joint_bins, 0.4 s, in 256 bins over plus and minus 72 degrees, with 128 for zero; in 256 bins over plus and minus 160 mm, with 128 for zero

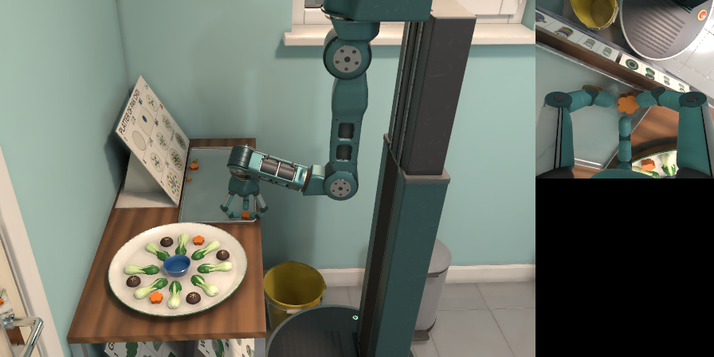R joints 8 -8 114 -41 -100 -104, 318 -107 10, 0 0 -100, 7 100 0, 36, tips 0 -26 137, 23 13 136, -23 13 136. Torso joints 690. Base. Camera 300 1148 935, -3 -84 -54, -100 3 1

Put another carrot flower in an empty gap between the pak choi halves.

129 133 121 128 131 129 63 128 128 128 128 128 128 128 128 128 128 128 128 128
